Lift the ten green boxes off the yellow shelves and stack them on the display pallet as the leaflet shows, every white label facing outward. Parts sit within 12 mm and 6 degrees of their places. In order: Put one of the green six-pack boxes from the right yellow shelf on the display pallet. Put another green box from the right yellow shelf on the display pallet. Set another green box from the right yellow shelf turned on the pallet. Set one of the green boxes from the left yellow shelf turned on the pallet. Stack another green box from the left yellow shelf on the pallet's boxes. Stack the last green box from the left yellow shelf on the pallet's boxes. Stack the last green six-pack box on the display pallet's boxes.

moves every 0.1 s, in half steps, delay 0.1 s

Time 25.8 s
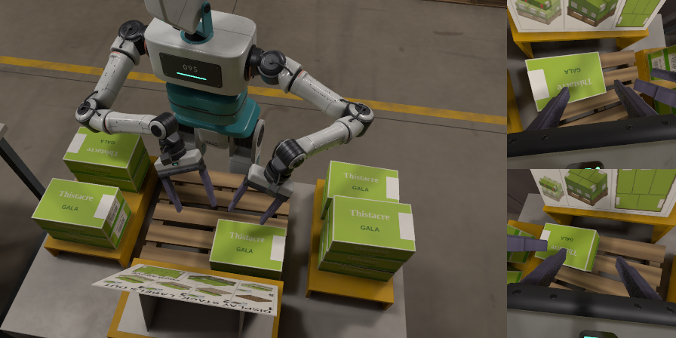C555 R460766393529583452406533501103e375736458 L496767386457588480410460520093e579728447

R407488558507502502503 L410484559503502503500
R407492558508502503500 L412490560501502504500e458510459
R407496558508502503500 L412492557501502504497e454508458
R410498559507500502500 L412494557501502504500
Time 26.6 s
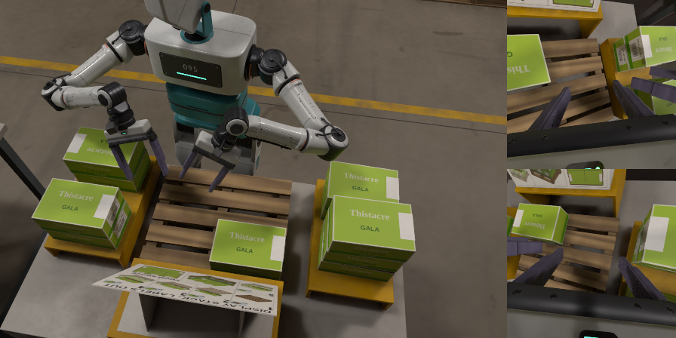C555 R418761419525587458405530506115e343736481 L455762413452586482413456521088e556734428

R406504560507502502504 L410498559500502503500
R407504561507502502500 L412498560500502503500
R409504560507500502503 L413500559501502504497
R409504557508500503500 L412502557501502504500
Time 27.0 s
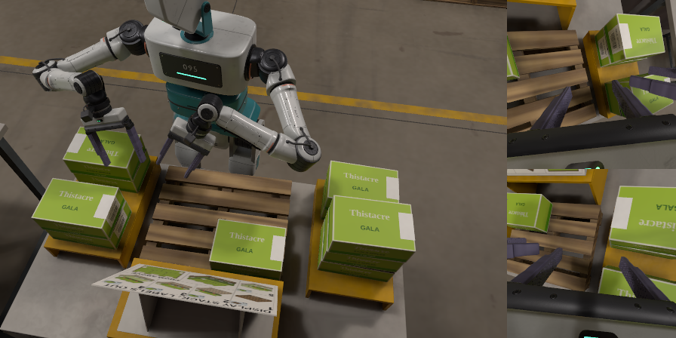C555 R398762432524589461405529509119e330734502 L435761426450585483414454522084e535736420

R409502557508502503500 L412502557501502504500
R409504560507502502500 L410500559500502506500
R409504560507502502505 L412502560500502506497
R409504557 L413504559
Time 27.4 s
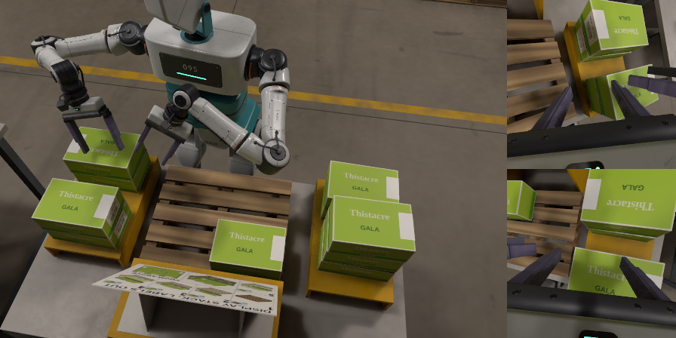C555 R380762443522591465404527510122e325727527 L419762437448584484415452522081e512736418

R412506554505500503500 L415504555501502504500
R424512549505500503500 L426508547e428494519
R443514538504502502500 L444512536
R468510521 L469508519500500503500
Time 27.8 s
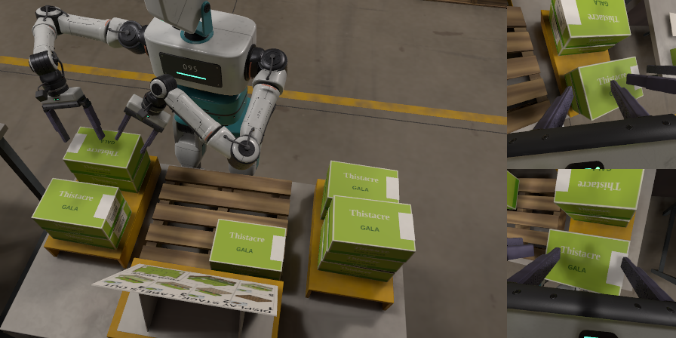C555 R359764457521593469404525512127e327714549 L398763451446583485417450523078e493735421

L490502506
hold
R500500500
R499504501 L500504500
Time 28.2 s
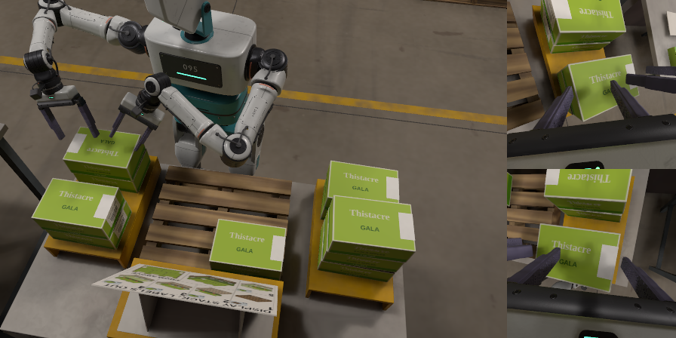C555 R355765459520593469404525513127e329711553 L394764454445582485417449523078e489735423

R499524501 L500524500
R501544501 L499546501
R504548502 L496548501
R507540499 L493540501
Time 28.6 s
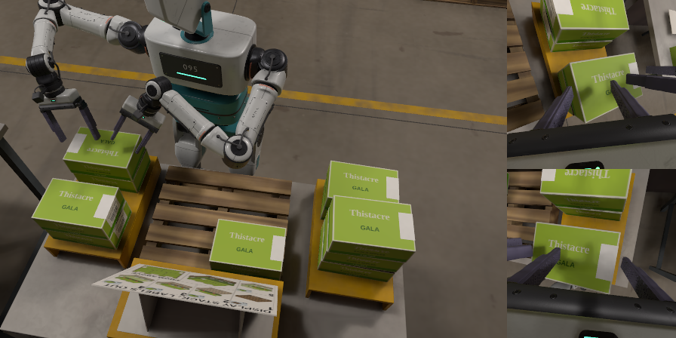C555 R355770459520593469404525513127e329710554 L394769454445582485417449523078e490738423

R517522498501500499500 L484520503500502503500
R527506497502500496500 L477502507501502504500
R527496497499500493500 L477490507502500506500
R533492498499500490500 L480484507502500509497
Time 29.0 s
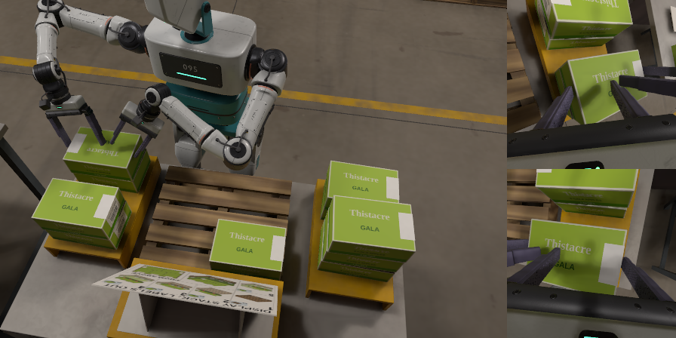C555 R358776459520593470404525514128e328711553 L391774455444581486418447524079e489741424

R534476496499498490500 L480466507501502510497
R533456492 L480444505
R536434486496498490500 L483424499
R544420480 L491412492
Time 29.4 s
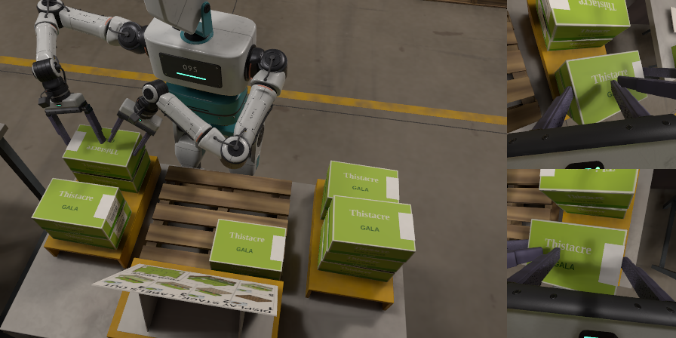C555 R358771459520593470404525514128e328712552 L391770454445582485417449523080e487738424

R556418461 L504410475
R568424444e480562387 L518416457
R580438431 L530432444503500516500
R587452423495494488500 L538446437502500517506
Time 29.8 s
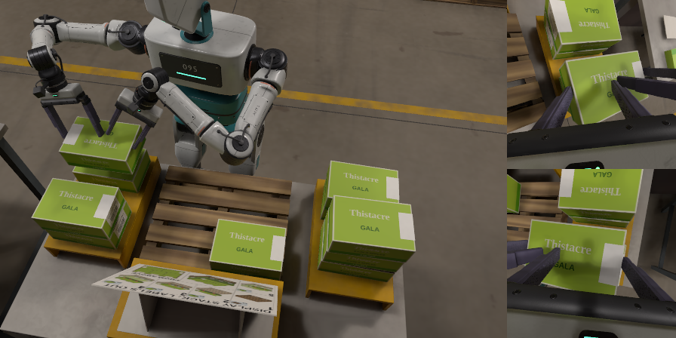C555 R364756452520593470404525515128e325721537 L396754448446583485417450523081e491730421

R592466420 L542460433
R593472417 L542468433
R593480417 L542476430
R595486418 L542482430
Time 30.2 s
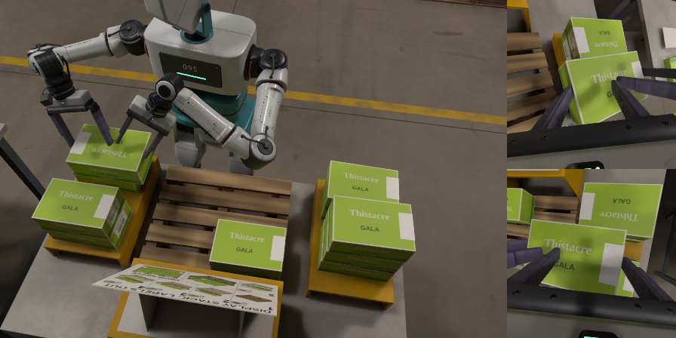C555 R377749436520593470404525514128e328727507 L410747432445582485417449523081e507729417

R595490418495494488500 L542486430
R595492418 L544488432501502513500
R595494418 L542492433
R595496418 L541494432
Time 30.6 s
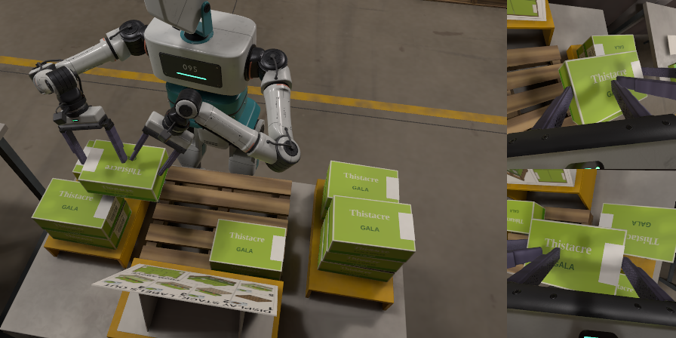C555 R391748419520594471404525513128e337727486 L424746415445582485417449523081e524731417

R597500419 L541498432
R598504421495496488500 L539504433
R597512422 L538512434501500513500
R594524425 L533522438
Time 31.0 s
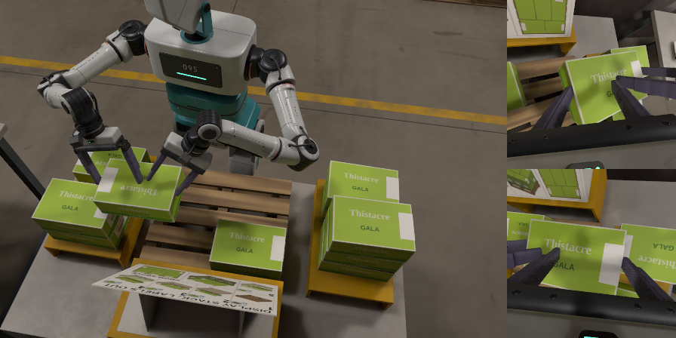C555 R405750403520594471404525513128e350725471 L438748398445582485417449522081e537733420

R586540434 L527538446
R578554446 L515552457501502516500
R563560465 L500560476
R551556482 L486554494
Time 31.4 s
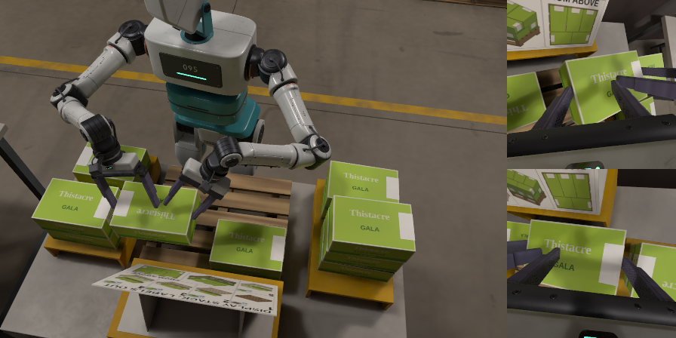C555 R417761389520594471404525513128e361727463 L449759385445582485417448521081e547738424

R540530494 L476530506
R537502499496496487500
hold
hold
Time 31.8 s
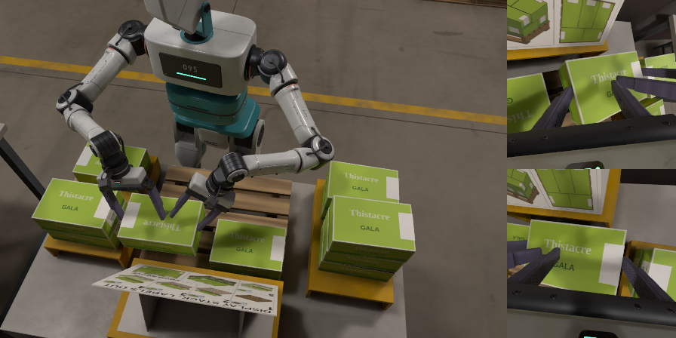C555 R419770386520593471404525512128e363732463 L451768382445582484417448521081e549742427

hold
R534510499495496488500 L468512512
R533536500495494488500 L467538514
R534556502 L467558514
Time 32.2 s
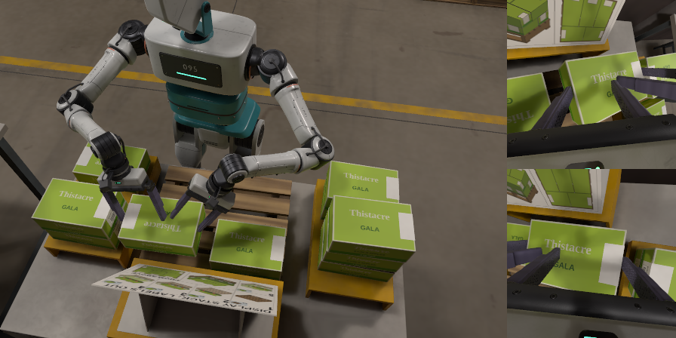C555 R419773386520593470404525512128e362733463 L451772382445582484417449521081e549742427

R535560501 L467564511
R535560501 L468564512
R535556501 L467556514
R538544501496498487500 L465538512
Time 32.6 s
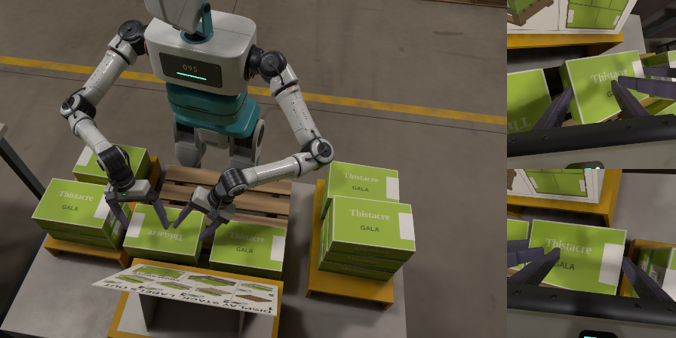C555 R419789386521593470404525511128e362740466 L451788383445582484417448521081e551749431

R535528501 L470524511
R524512500498498491500 L478512509501502510500
R511500501499498496500 L488506505500502506500
R503496500499498499500 L499502501498502504500
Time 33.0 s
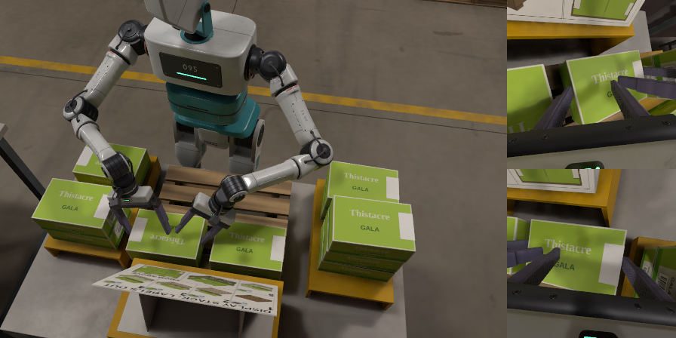C555 R419796387520593470404525511128e362744468 L451795383445582484417449521079e551752433

R497496500500500500500 L507498499500502503500
L509472498500500500500
R501500499 L507442496
R516500497 L509428498
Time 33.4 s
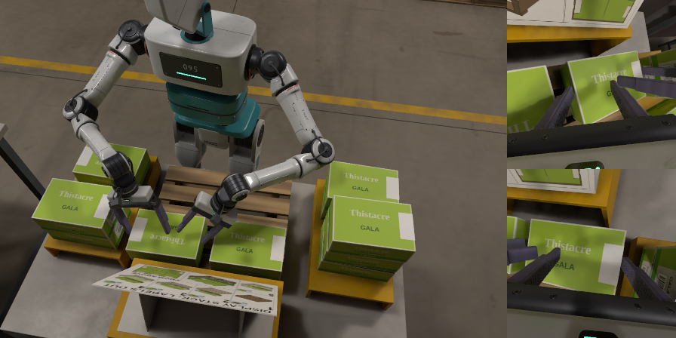C555 R418796387520593470404524511127e362744467 L453791382445582484417449522077e552751433

R533500495 L514430498
R548500494 L519440497
R546500494 L519456497
R524500497 L511476498
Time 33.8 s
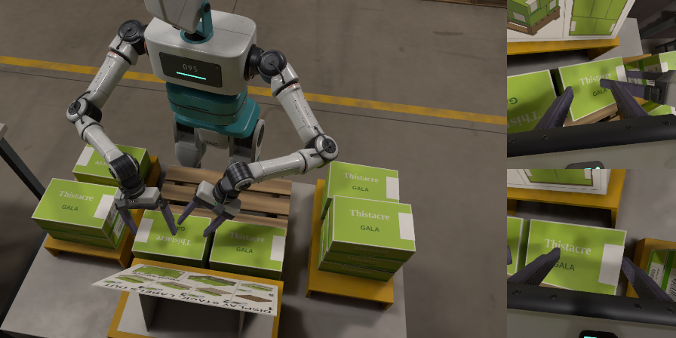C555 R425796386520594470404524511128e365744465 L456777382445582484417449522077e553745431

R504500499
R496500501
hold
hold
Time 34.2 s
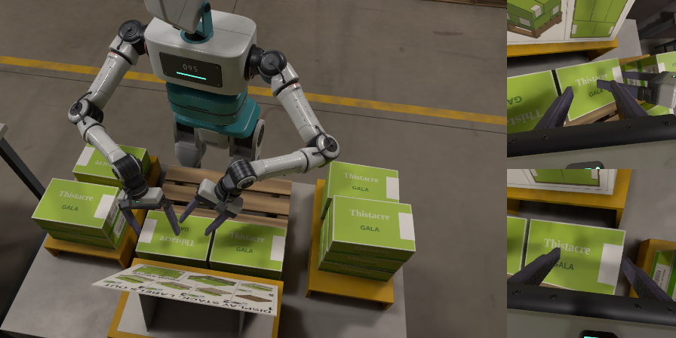C555 R426796386520593470404524511127e367744464 L457775382445582484417449522077e554744430

hold
R500476500 L500490500
R499450501 L499480501
R491426502 L491468502
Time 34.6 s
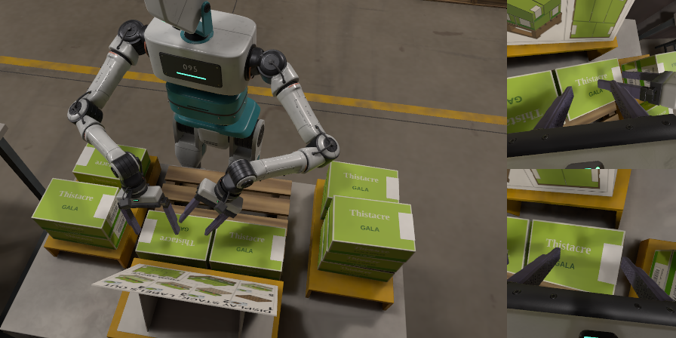C555 R426792386520593470404525511127e366743464 L457774382445582484417449522077e554744430

R481414503 L483464505
R463410506 L467462508
R447416513 L451464511
R427432517 L435472515500502500500
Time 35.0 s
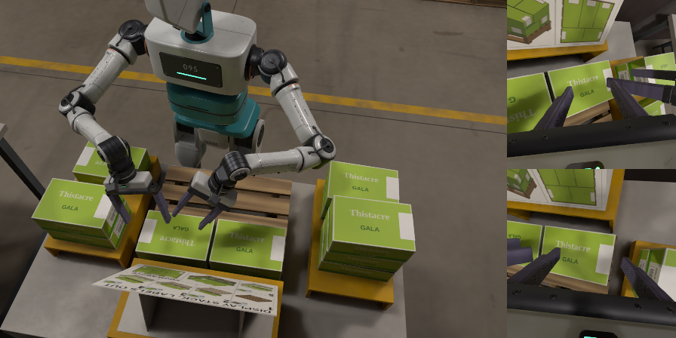C555 R420774387520593470404525511127e363735463 L451767383445582484417448522077e550741427

R415448519 L424478517
R407464522 L415484519
R402476523 L412490519
R400488523500502500500 L411494520
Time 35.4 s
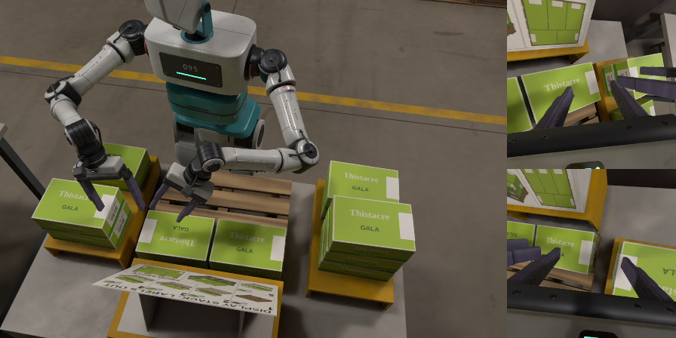C555 R401764391520593470404525511127e352730470 L434762387445582485417449523077e537740421

R400496523 L410496522
R398498524 L408498520
R397500522 L408500520
R400502523 L408500520
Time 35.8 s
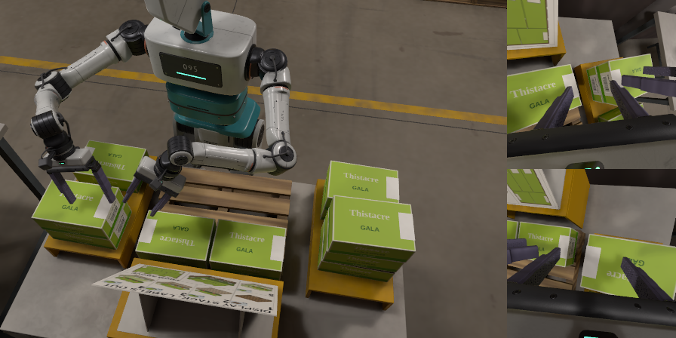C555 R379762396520593469404525512127e342729480 L415762391445582485417449522077e520738418

R400502523 L410502522
R400504523 L411504520499502501500
R402506523 L412504519
R417512521 L425510516
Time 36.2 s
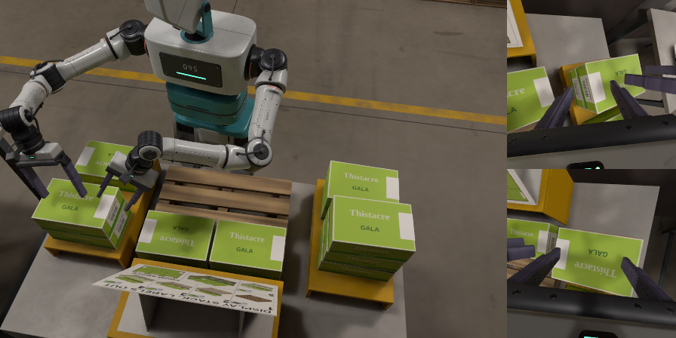C555 R357763401521593470404525512127e335729490 L395762396445582485417449523077e503735419

R435516515501502501500 L443514514
R464510508 L471510507
R490502501 L491502502
hold
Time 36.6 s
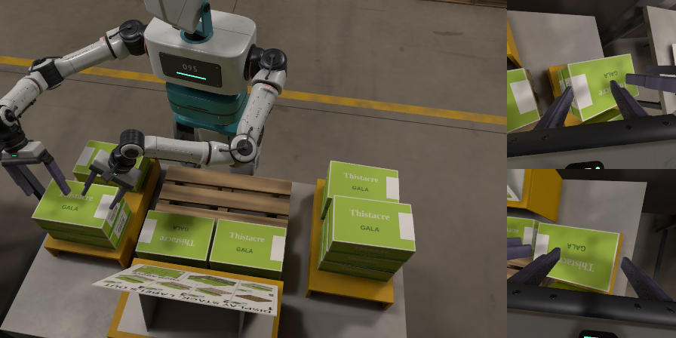C555 R346766404520593470404525513127e333728495 L385764398445582485417449524077e492734422

hold
R500524500 L501524499
R503546500 L501546499
R504550499 L499552499
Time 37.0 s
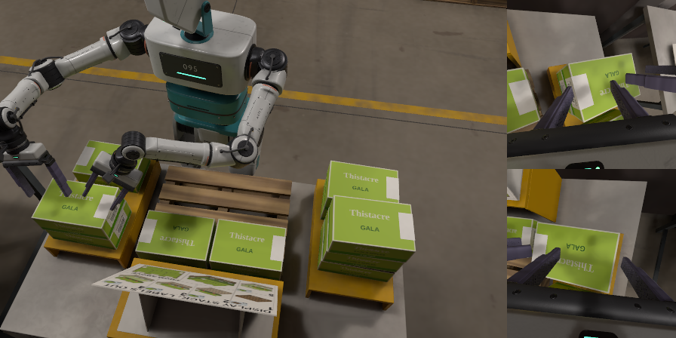C555 R346767404520593470404525513127e333729495 L385766398444582485418448524077e492735422

R509540498499500499500 L493540501
R520522498500500497500 L484518506501500501500
R529504496499500496500 L475500509501500504500
R531496496499498493500 L474488510501502507500
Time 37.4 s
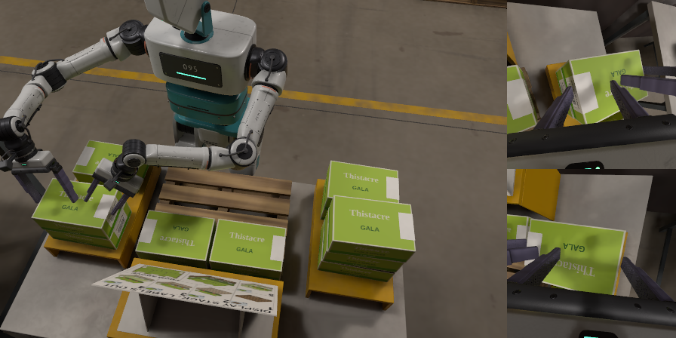C555 R349776403521593470404526513128e333733496 L382774399444581486418447523077e492739423

R539492495499496490500 L477484513502500509500
R544482493499490490500 L481474517501496510500
R552474489496484490500 L487464522499492511500
R560470486496474490500 L497462530499484514500
